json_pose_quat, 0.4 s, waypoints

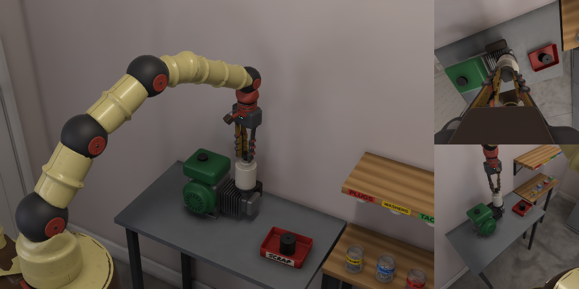R 782 -8 298, 0 0 -100, -4 -100 0, 28. Camera -454 -1113 1483, 58 58 -57, 70 -71 -1
{"arm": {"position": [0.782, -0.008, 0.298], "rotation": [0.000, -1.000, 0.022, -0.001], "gripper": 0.028}}

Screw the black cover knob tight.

{"arm": {"position": [0.783, -0.008, 0.298], "rotation": [0.002, -0.877, 0.480, 0.003], "gripper": 0.019}}
